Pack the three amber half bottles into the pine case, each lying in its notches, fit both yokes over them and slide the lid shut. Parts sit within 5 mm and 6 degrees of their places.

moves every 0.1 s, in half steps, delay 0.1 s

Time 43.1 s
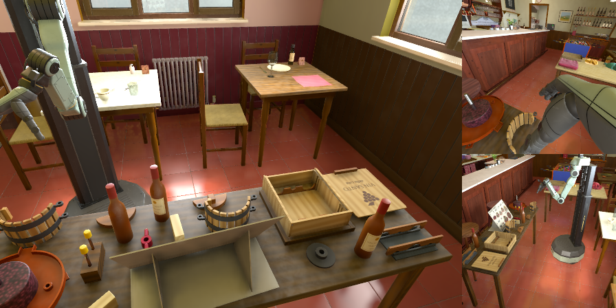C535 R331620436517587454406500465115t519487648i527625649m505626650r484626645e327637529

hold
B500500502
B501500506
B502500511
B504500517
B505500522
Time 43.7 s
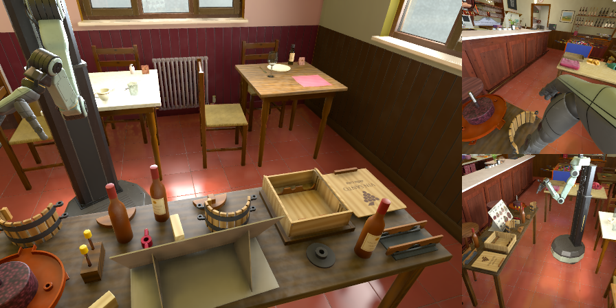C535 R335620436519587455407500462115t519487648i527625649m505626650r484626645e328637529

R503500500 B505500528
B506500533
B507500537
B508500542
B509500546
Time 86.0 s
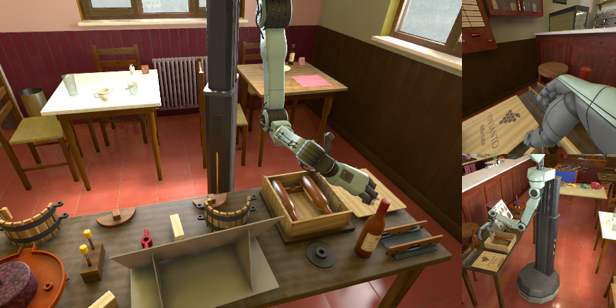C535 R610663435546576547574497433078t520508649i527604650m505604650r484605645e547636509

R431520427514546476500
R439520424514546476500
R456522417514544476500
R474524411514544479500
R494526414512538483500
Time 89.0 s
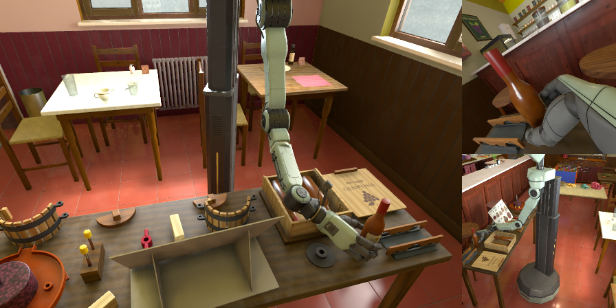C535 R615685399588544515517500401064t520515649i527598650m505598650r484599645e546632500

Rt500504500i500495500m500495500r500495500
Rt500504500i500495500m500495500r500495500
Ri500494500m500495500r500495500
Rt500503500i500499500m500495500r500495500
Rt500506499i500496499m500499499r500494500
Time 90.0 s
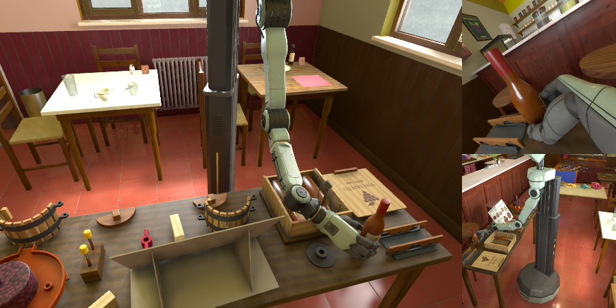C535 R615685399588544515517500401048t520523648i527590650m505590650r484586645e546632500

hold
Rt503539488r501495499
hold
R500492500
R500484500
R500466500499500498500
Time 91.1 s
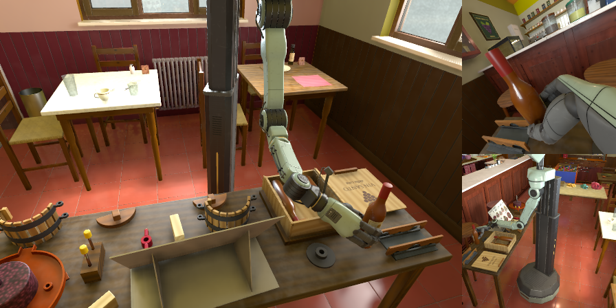C535 R613672402585551517524492403047t520523648i527589650m505590650r484585645e545635505

R468472537465468520500
R468476540463466524500
R467480538463464524500
R468480537463464524500
R468478537462464522500
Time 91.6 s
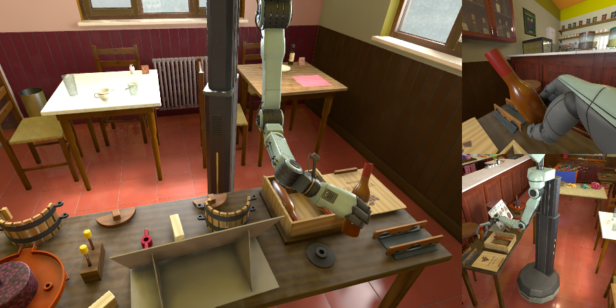C535 R603666412565573519556470423047t520523649i527589650m505590650r484585645e542636508

R468478540463464521500
R467476546464464523500
R467476548463462524500
R466480551464462523500
R463484554464464523500
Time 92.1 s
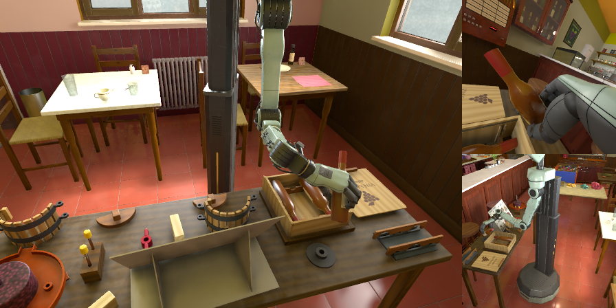C535 R593662424542591506584464459047t520523649i527589650m505589650r484585645e541638512

R463494557466464524500
R463500557466462524500
R464512551466462524500
R464522548468462524500
R468526540473466524500
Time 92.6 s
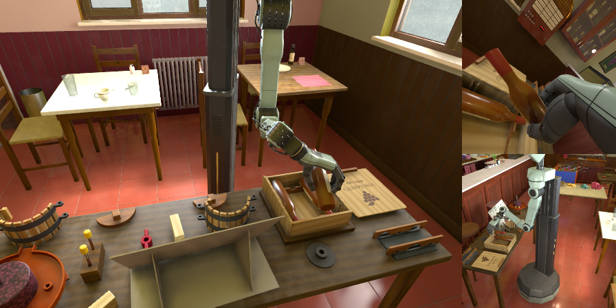C535 R582663438522596484598478502047t520523649i527589650m505589650r484585645e540640522

R473526534476470521500
R482520522483478513500
R490512513491486507500
R495504506t501539488
R498498501501498502500
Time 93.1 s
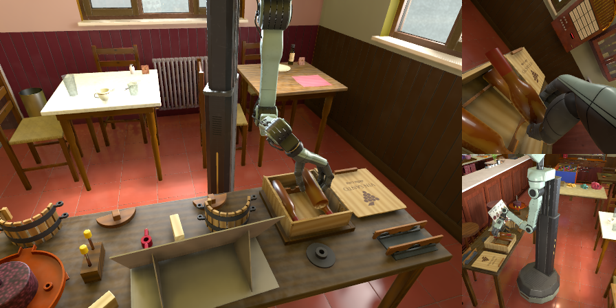C535 R576669444513595470597494525047t521523649i527589650m505589650r484585645e540642530

hold
hold
R500502503
R501510502500498500500
R500524500497496500500t500539488
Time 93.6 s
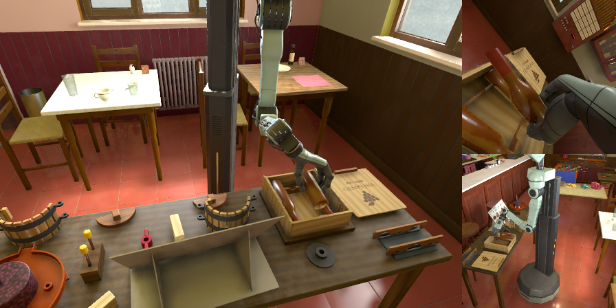C535 R576670444513595471597495525047t521523649i527589650m505589650r484585645e540642530

R500534497496496498500
R500542497496496498500
R500544497495496496500
R500542500495496496500
R500540500493498498500
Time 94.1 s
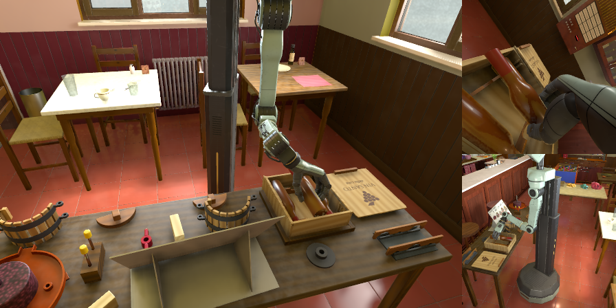C535 R576681442516593467595493530047t520523649i527589650m505589650r484585645e540642532

R500536500494500499500
R498532501494500499500
R498526501
R500522503497500500500
R500514503
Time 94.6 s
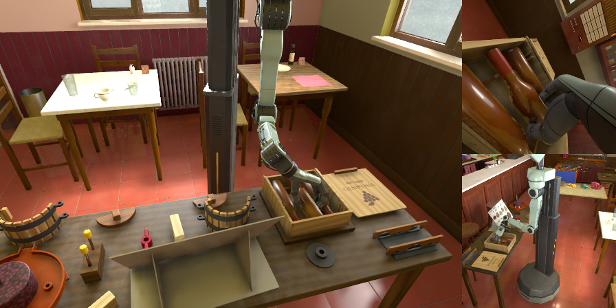C535 R576691442518591463595494530047t520523649i527589650m505589650r484585645e540642535

R498508501
R500506500t499539488m501488497
R501504502
hold
hold
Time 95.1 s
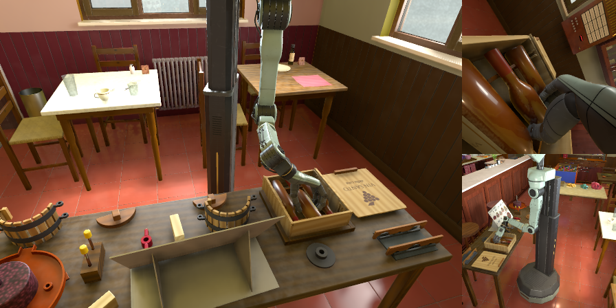C535 R576693442518591463595494530047t519523649i527589650m505589650r484585645e540642535

R501504502t500530493i500483497m501491498r500496499
Rt500510498i500494499m500497499r500499500
Rt500499500i500501500m500501500r500501500
R500502500
Ri500502500m500501500r500501500
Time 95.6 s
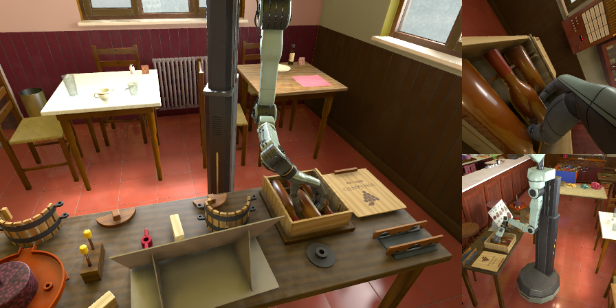C535 R576693442517591463595494530050t519521649i527589650m505590650r484586645e540642536

R500502500499500498500t500499500m500501500r500501500
R500498500t500497500i500504500m500503500r500503500
R500490500t501495499i500506499m500504500r500504500
R497472500502500499500i500507499m500502500
R499454498503500500500
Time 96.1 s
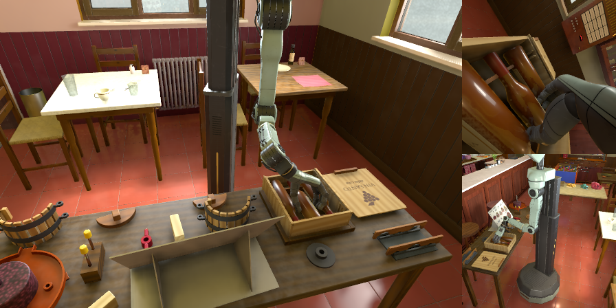C535 R576692442518591463595494530057t519517649i527593650m505594650r484590645e540643536

R506438495506504501500t500499500i500500501m500498500r500503500
R518430491511510501500t500504501r500498500
R541438484516522501500t500507501i501494500m500495500r500494500
R564452475516532498500t500510501i501492500m500492500r500490500
R585470472516542498500t500511500i500490500m500490500r500495500
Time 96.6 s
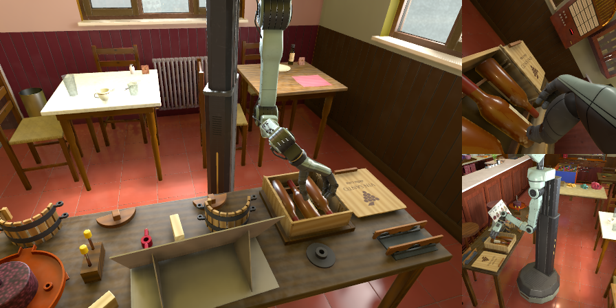C535 R582675440513594470598492517052t520520649i527592650m505591650r484587645e541642531

R599484471516548495500t500511500i500489500m500493500r500495500
R604492471515550493500t500505500i500494500m500495500r500496500
R601496470515550493500t500504500i500495500m500496500
R596500471512548493500t500503499i500497499m500498499
R595502472512548493500t500510497i500493498m500496499
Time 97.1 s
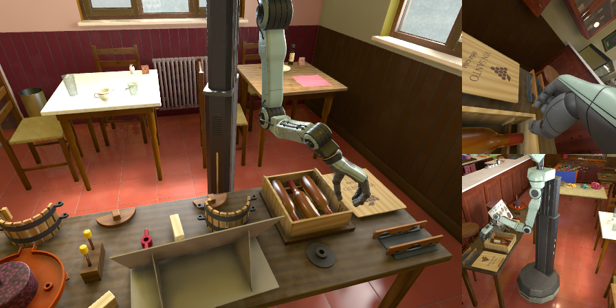C535 R609672432505598482595490470030t520532649i527580650m505580650r484579645e547641525

R594506475511548491500t500502500i500498500m500499500
R593510476509548493500t500505499i500497500m500498500
R588516477509546493500t501507498i500496499m500498499
R588516477509546493500t500497500i500502500m500501500
R587518478509546493500
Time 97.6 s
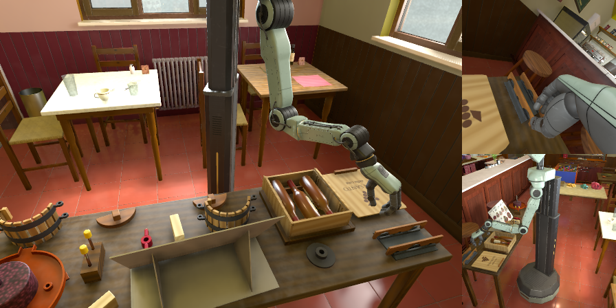C535 R635675426505600492571491430015t520541647i527574649m505577649r484579645e558638518

R584518481508544491500t499493502m500502501
R575518483507540492500
R563514487505534494500
R544508491504524495500
R525506496502514496500
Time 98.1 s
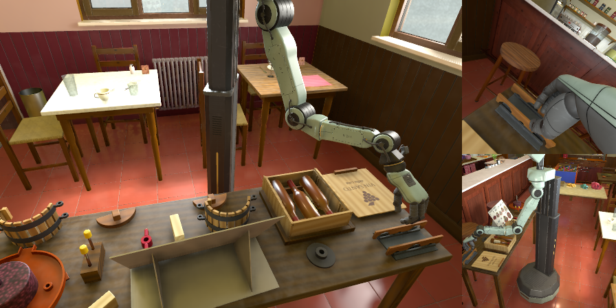C535 R655678421509600498540494409026t519534649i527578650m505579650r484579645e573631510

R510502497
R503500500500502500500
hold
R500500500
hold
hold
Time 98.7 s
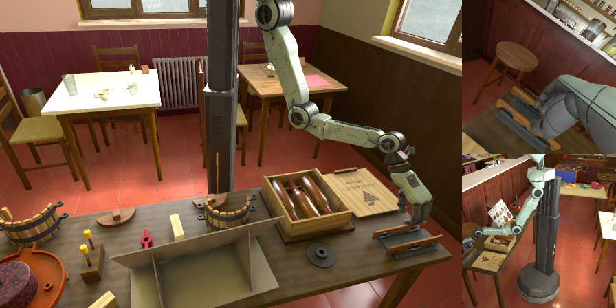C535 R658679421510599498536494407026t519534649i527578650m505579650r484579645e576630509

R499500498
R499502498
hold
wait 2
R500506500
R500516500
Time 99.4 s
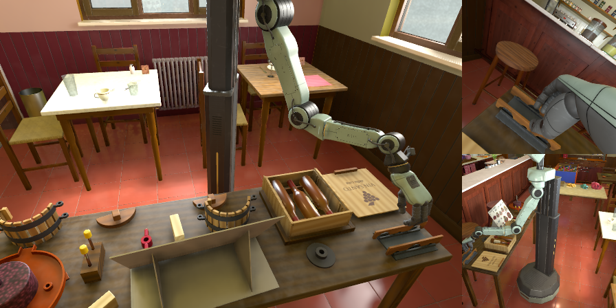C535 R658679420510599498536494407026t519534649i527578650m505579650r484579645e576630509

R500530500
R501542502499498498500t500502500i500499500m500498500r500498500
R501546502t500503500i499500500m500499500
R500544500t501508498i500497499m500498499
R500534500t500501500i500499500m500499500
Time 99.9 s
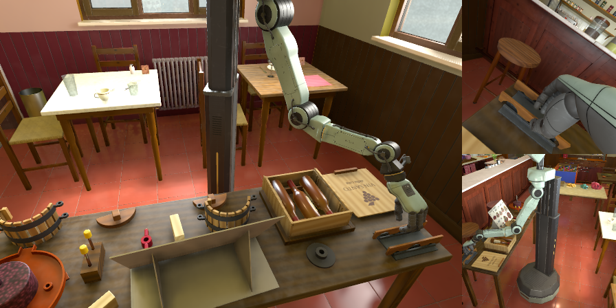C535 R658689420511599498537494407023t520536649i527578650m505578650r484577645e576630509

R500526500t500503499i500498500m500499500
R501516502t500506499i500497500m500498500
R500510500t500497500i500500501m500499500
R500504500t500495501
Rm500501500
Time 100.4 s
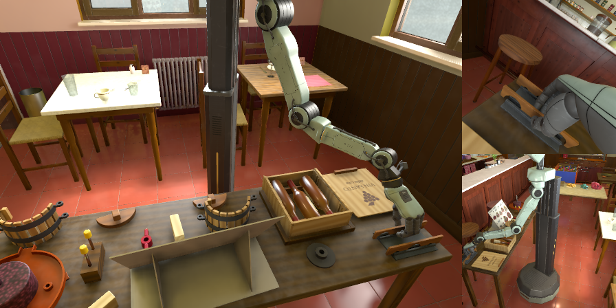C535 R658695420511599497537494407017t520540648i527576650m505576649r484577645e576629509

Rt500499501i500497500m500499501r500498500
Rt500504500i500494499m500496500r500495500
Ri500493499m500495500
Rt500505500i500494500m500494500r500495500
Ri500496500m500495500r500495500
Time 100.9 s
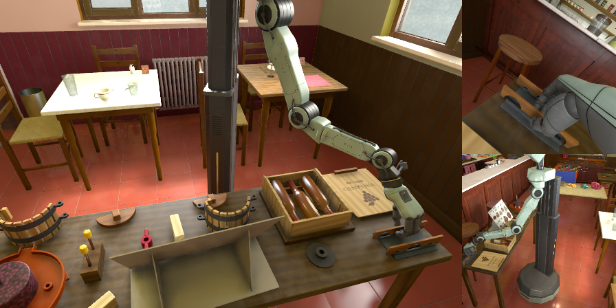C535 R658695420511599497537494407013t520539648i527570650m505572650r484573645e576629509

Rt499503500i500496500m500495500r500495500
Rt499504500i500495500m500495500r500495500
Rt500504500i500495500m500495500r500495500
Rt500501500i500499500m500499500r500494500
Rt501507498i500496498m500499499
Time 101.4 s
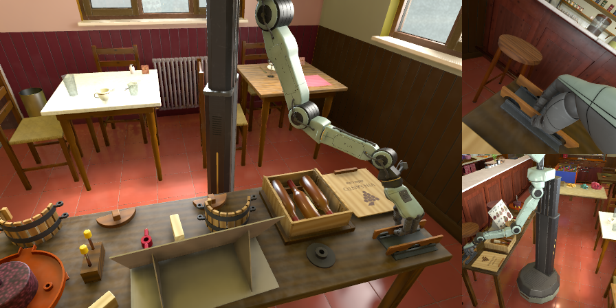C535 R658695420511599497537494407004t519542649i527566651m505565650r484565646e576629509

Rt501514495i500492496m500498498
Rt502518493i499489495m500496497
Rt501516494r501497499
Rt501516495i499488496m501495499
Rm501496499
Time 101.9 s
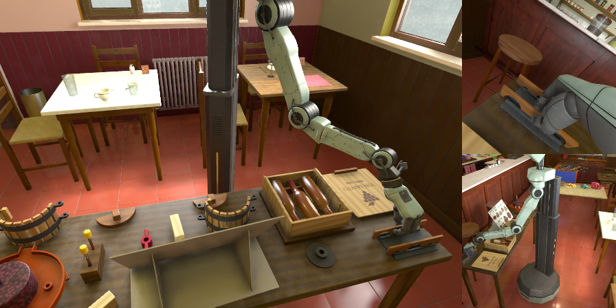C535 R658695420511599497537494407002t520545648i527566650m505565649r484562646e576629509

hold
hold
R500492500
R498484501
R494468502500500503500
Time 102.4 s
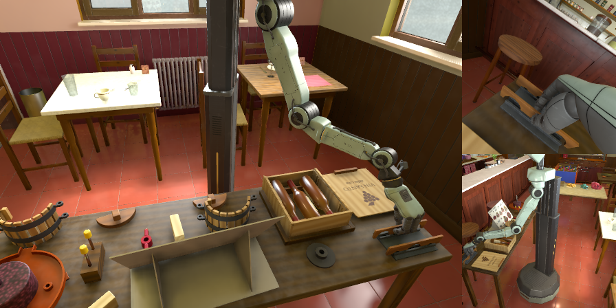C535 R658694420511599497537493407002t520544648i527566650m506564650r484561646e576630509

R485452504501500504500
R471434508504500505500
R451424515503500508500
R434426526505500509500
R418434538505500509500
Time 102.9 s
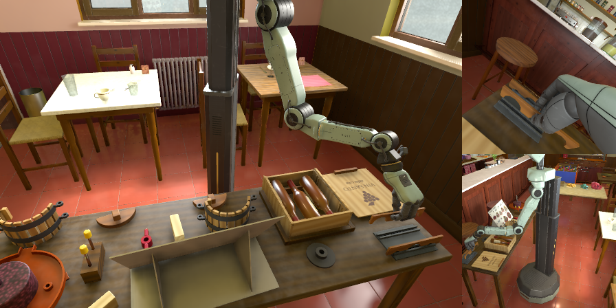C535 R649677423506600498537496407002t520544648i527566650m506564650r484561646e572632511

R408448548
R398464554502498503500
R389478553506498498500
R384488549507496492500
R383498542506496488500
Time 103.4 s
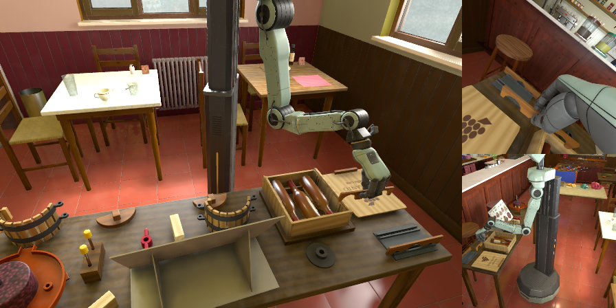C535 R622666437506600501538499408002t520544648i527566650m506564650r484561646e556640524

R383506538507496487500
R383510542504498489500
R388512551501500492500
R396512565498500497500
R403510577494502502500
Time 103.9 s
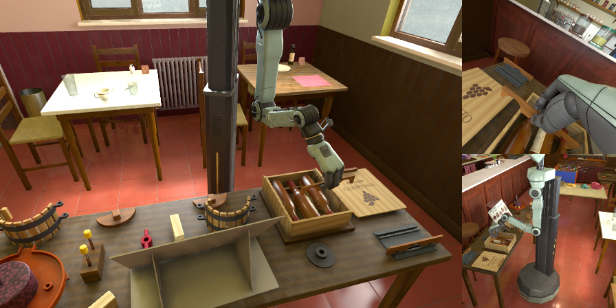C535 R591668450517598504540497408002t520544648i527566650m506564650r484561646e539643547

R415506583493504508500
R427502582495504509500
R445506566496504508500
R463512547498502507500
R481514525
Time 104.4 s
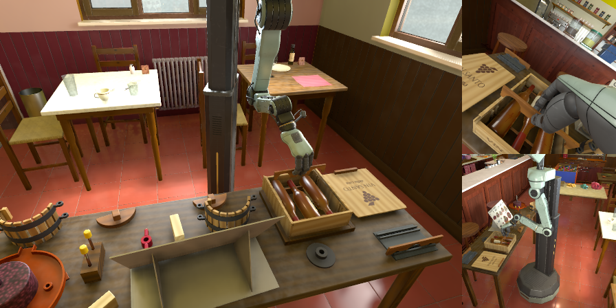C535 R571669470512599498538493408002t520544648i527566650m506564650r484561646e535637577

R493512508500500503500
hold
hold
R500500500
hold
hold
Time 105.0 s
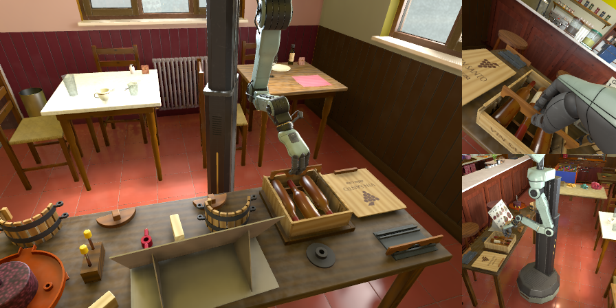C535 R569671472511599497538493408002t520544648i527566650m506564650r484561646e534635582

R500502500503500500500
R500506500
R500514500504500499500
R500520500504498499500
R500522500
R500522500502500499500
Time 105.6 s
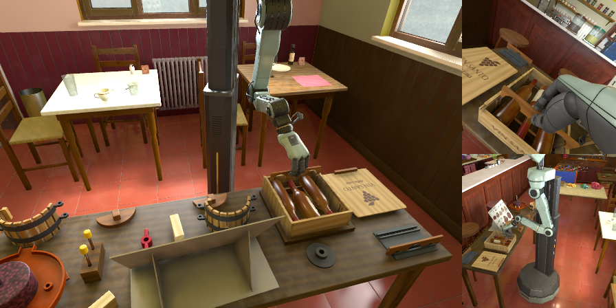C535 R569674472511599500538496408002t520544648i527566650m506564650r484561646e535636581

R500522500
R500520500
R500518500
R500510500
R500504500
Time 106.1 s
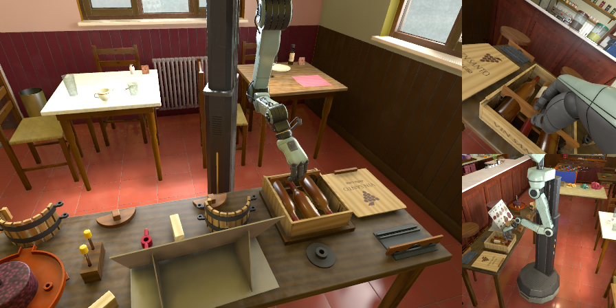C535 R569680472511599501538497408002t520544648i527566650m506564650r484561646e535636582

hold
hold
R500504500
R500508500
R498514501t500516494i500488495m500497499
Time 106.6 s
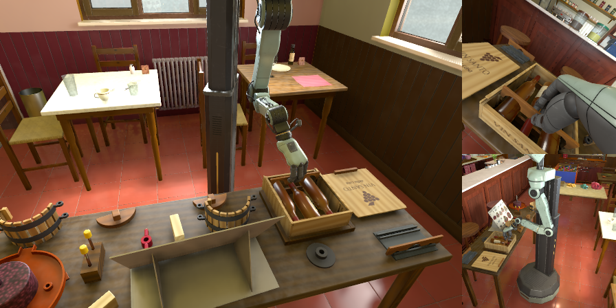C535 R569681472511599501538497408002t520544648i527566650m506564650r484561646e535636582

R498520501
R501522502
R501520502
R500516500
R500512500
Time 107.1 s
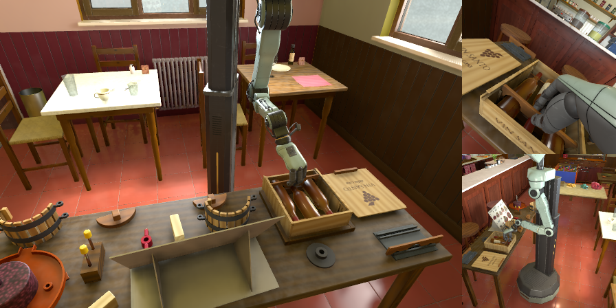C535 R569686472511599501538496408001t520545648i528566650m505564650r484561646e535635583

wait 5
R501498502
hold
hold
Rt500512496i499491497m500498499r500498499
R500500500t500504499i500497499m500499500r500499500
Rt500499500i500501500m500501500r500501500
hold
Rt500499500i500501500m500501500r500501500
Rm500501500r500501500
